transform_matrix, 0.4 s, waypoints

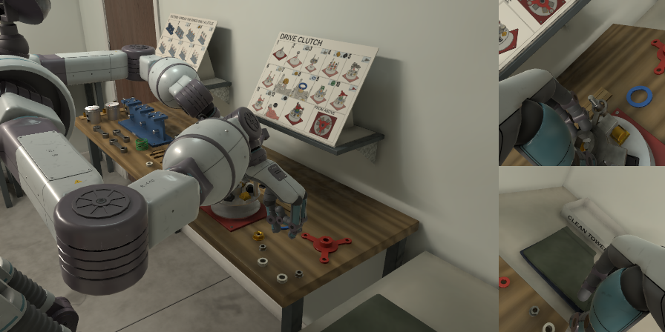R 495 -569 154, 0 -1 -100, 27 -96 1, 9, tips 21 38 153, 23 79 155, 9 54 92. L 600 -227 149, -1 2 -100, -96 29 2, 30, tips 20 -30 153, 34 -80 155, 8 -81 154. Base. Camera -63 -1185 702, 54 73 -42, 80 -60 0
right matrix: 0.964 0.267 0.001 0.495 0.267 -0.964 -0.013 -0.569 -0.003 0.013 -1.000 0.154; gripper: 0.009; thumb: 0.021 0.038 0.153; index: 0.023 0.079 0.155; middle: 0.009 0.054 0.092
left matrix: -0.286 -0.958 -0.010 0.600 -0.958 0.286 0.019 -0.227 -0.016 0.015 -1.000 0.149; gripper: 0.030; thumb: 0.020 -0.030 0.153; index: 0.034 -0.080 0.155; middle: 0.008 -0.081 0.154
base: 0.000 0.000 0.000

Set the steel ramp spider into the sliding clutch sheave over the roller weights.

right matrix: 0.964 0.267 0.001 0.495 0.267 -0.964 -0.013 -0.569 -0.002 0.013 -1.000 0.155; gripper: 0.008; index: 0.023 0.079 0.154
left matrix: -0.353 -0.936 -0.014 0.600 -0.936 0.352 0.015 -0.227 -0.009 0.018 -1.000 0.147; gripper: 0.015; thumb: 0.024 -0.065 0.141; index: 0.031 -0.061 0.149; middle: 0.007 -0.065 0.148
